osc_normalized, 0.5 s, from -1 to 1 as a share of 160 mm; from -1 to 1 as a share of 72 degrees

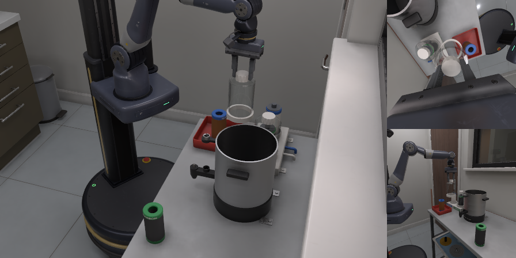R 553 145 314, 1 -1 -100, -89 -46 0, 43. Base. Camera 1400 -700 957, -65 49 -59, 61 79 -1

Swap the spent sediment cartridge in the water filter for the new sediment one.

[0.132, 0.625, 0.174, -0.001, 0.003, 0.246, 0.39, 0.000, 0.000, 0.000]
